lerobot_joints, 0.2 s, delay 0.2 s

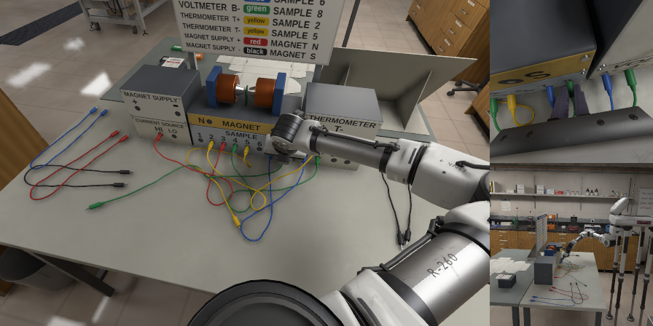R joints 57 99 -103 119 62 -63 72, 773 4 44, 50 -1 -87, 0 -100 1, 11. Torso joints 604. Base. Head 12 49. Camera 247 16 593, 65 14 -75, 21 -98 0
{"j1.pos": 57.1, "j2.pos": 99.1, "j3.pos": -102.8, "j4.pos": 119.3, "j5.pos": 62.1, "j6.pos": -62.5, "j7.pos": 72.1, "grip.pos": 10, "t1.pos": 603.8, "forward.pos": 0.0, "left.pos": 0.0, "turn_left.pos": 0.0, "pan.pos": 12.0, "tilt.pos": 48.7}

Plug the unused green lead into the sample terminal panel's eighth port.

{"j1.pos": 57.2, "j2.pos": 99.0, "j3.pos": -102.8, "j4.pos": 119.5, "j5.pos": 62.0, "j6.pos": -62.6, "j7.pos": 72.1, "grip.pos": 20, "t1.pos": 603.8, "forward.pos": 0.0, "left.pos": 0.0, "turn_left.pos": 0.0, "pan.pos": 12.1, "tilt.pos": 48.5}
